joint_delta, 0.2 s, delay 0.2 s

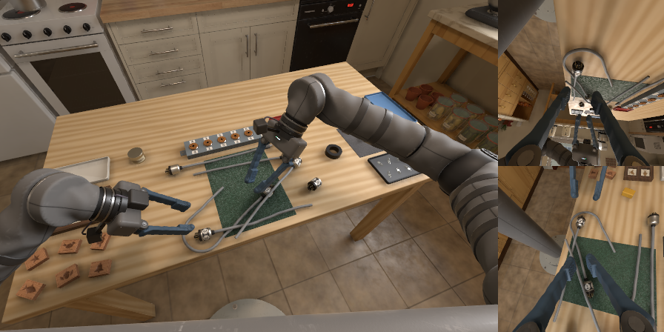R joints 61 35 -66 105 -112 102 -94, 418 -34 127, -33 48 -81, 81 59 2, 22. L joints 1 53 -13 143 -133 88 -50, 336 142 113, 18 -63 -75, 97 25 2, 44. Camera 95 -3 619, 61 -3 -79, -4 -100 0

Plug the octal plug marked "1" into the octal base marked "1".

R494469454458472506428500 L559490401491437544508500
